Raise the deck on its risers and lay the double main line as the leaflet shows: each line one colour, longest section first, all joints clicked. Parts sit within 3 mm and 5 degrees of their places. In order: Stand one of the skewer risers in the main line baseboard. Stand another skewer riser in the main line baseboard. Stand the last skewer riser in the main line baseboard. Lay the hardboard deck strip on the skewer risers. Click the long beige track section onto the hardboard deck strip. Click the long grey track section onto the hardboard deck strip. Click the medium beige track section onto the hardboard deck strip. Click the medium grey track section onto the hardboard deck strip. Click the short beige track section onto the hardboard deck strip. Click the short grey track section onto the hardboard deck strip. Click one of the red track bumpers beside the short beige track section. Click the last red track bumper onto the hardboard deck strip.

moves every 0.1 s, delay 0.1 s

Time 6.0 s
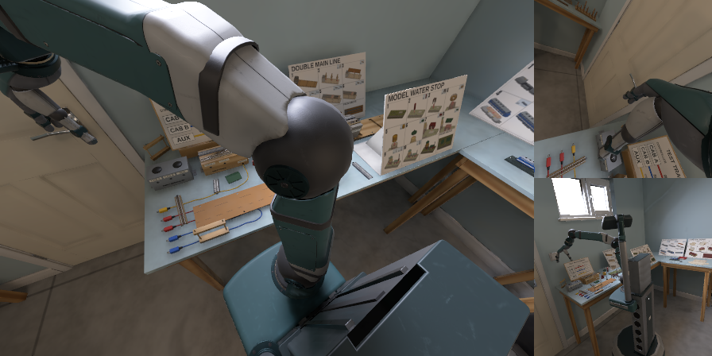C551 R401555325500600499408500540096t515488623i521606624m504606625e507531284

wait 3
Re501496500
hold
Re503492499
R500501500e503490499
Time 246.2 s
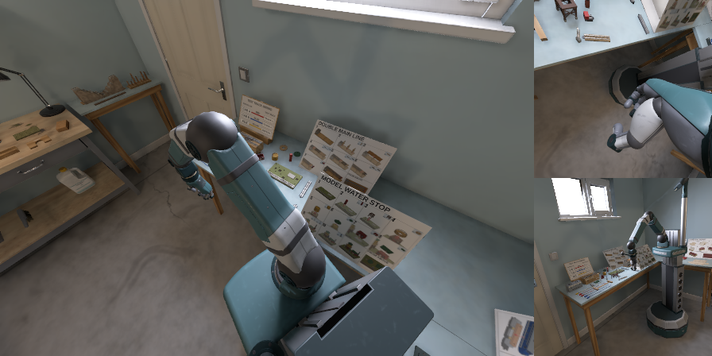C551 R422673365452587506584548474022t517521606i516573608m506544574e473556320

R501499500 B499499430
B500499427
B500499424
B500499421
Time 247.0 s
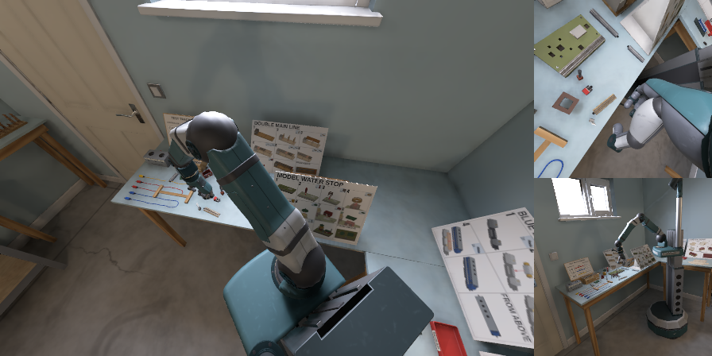C551 R422673365452587506584548474022t517521606i516573608m506544574e473556320

B499499413
R500500500 B499499413
B499499413
B499499414
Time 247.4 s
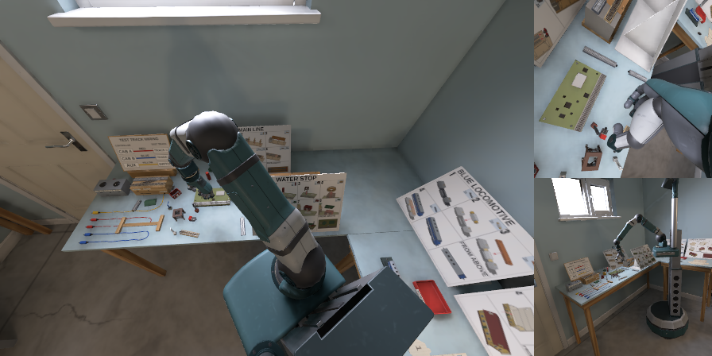C551 R422673365452587506584548474022t517521606i516573608m506544574e475556322

B499499415
B499499417
B499499419
B499499422
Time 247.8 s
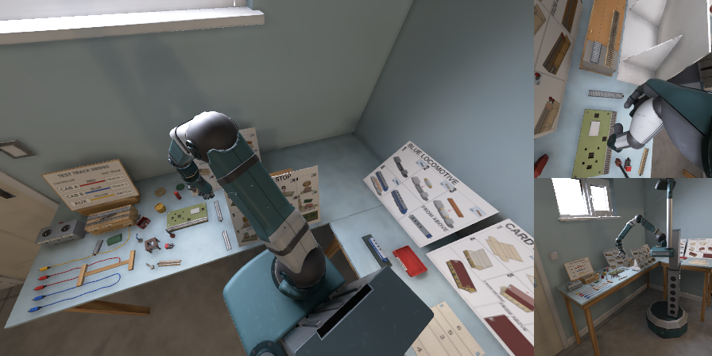C551 R422673365452587506584548474022t517521606i516573608m506544574e473556320

B499498425
B499498428
B498498432
B498498436
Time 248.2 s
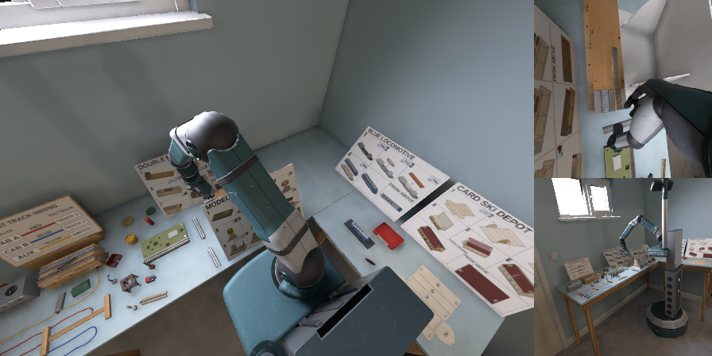C551 R422673365452587506584548474022t517521606i516573608m506544574e473556320

B499498440
B499498444
R499500500 B499498451
B499498456
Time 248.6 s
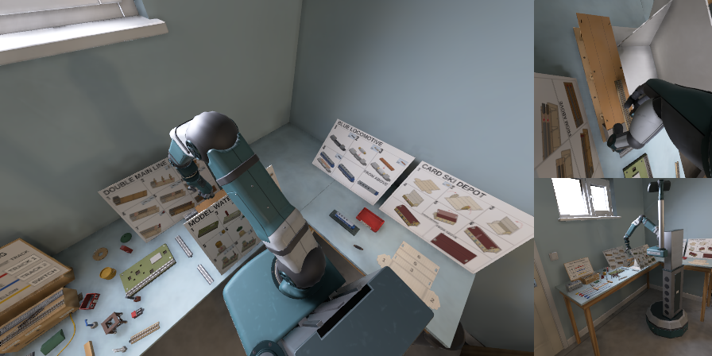C551 R422673365452587506584548474022t517521606i516573608m506544574e473556320

B499498462
B499498468
R499500499 B500498473
B500498479
